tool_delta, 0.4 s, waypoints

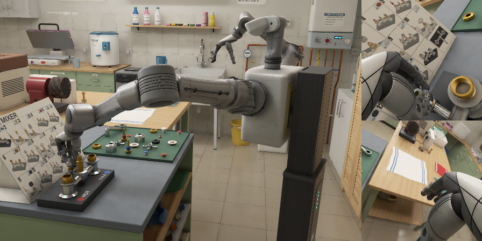R 232 226 1919, 0 100 0, -86 0 52, 104, tips 9 -10 133, 25 112 135, 7 113 135, -11 113 131. L -390 514 1191, 0 100 4, 72 3 -69, 22, tips 15 -31 134, 26 -67 135, 7 -71 135, -11 -46 60. Base. Camera 1464, 0 28 96, 100 -2 0

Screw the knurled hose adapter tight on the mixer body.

R500501500 L500500501497502566485t503463484i497516494m499520491r500501501 B500500500
